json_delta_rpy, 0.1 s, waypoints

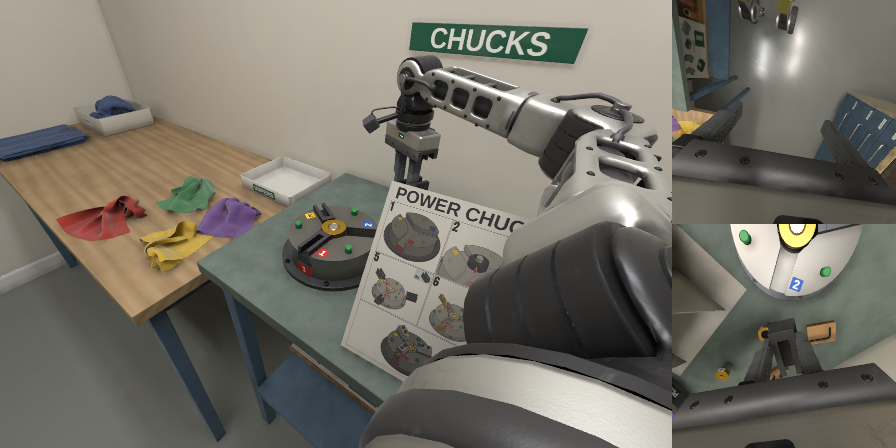R 332 -622 1047, -1 0 -100, 88 -47 0, 32. L 359 188 1307, 0 0 -100, 0 100 0, 110. Base. Head -53 36. Camera 95 -70 1358, 49 -65 -58, -79 -61 0

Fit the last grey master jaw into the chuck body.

{"right": {"position": {"x": -1.0, "y": 0.1, "z": 2.4}, "rotation": {"roll": -0.4, "pitch": -0.3, "yaw": 0.3}, "grip": 0.20}, "left": {"position": {"x": -1.2, "y": 0.3, "z": 1.2}, "rotation": {"roll": 0.0, "pitch": -0.1, "yaw": 0.0}}, "base": {"forward": 20.5, "left": 0.0, "turn_left": 0.0}, "head": {"pan": 0.8, "tilt": -0.2}}
